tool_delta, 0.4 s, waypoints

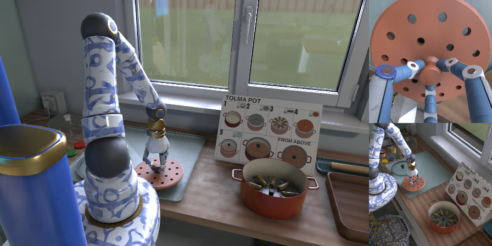R -99 641 869, 0 100 1, 100 0 -5, 20, tips 0 -19 146, 16 9 146, -15 9 145. Base. Camera 702, 0 45 89, 100 -1 0

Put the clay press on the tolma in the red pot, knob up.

R490558427500500488485t500520489i476486484m521487485 B501500500
